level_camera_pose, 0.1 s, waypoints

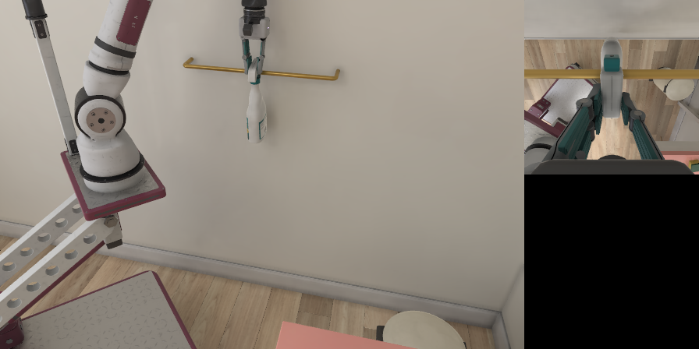R -27 456 1288, -2 100 -6, 97 0 -25, 24. Camera 783, 0 55 83, 100 0 0
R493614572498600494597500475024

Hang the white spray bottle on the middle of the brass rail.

R493615572499600496597500475000
